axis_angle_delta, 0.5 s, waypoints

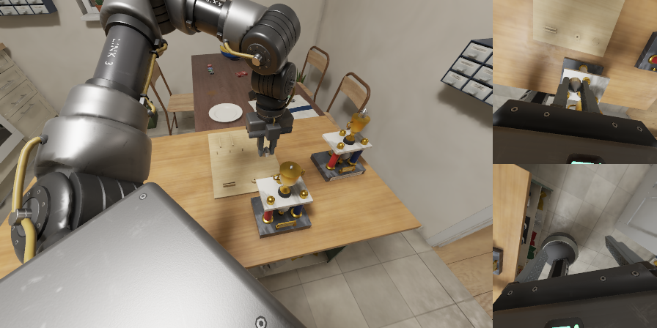R 528 -352 265, 0 0 -100, 0 -100 0, 110. L 448 267 258, 1 0 -100, 79 -61 0, 22. Base. Head 41 48. Camera 110 51 637, 51 44 -74, 65 -76 0

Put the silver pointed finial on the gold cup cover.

right position: 0.0 0.0 0.0; rotation: 0.29 -0.95 0.13 0.1
left position: -1.1 -9.0 4.8; rotation: 0.68 -0.72 -0.14 0.2; gripper: 0.0
base: 0.0 0.0 0.0
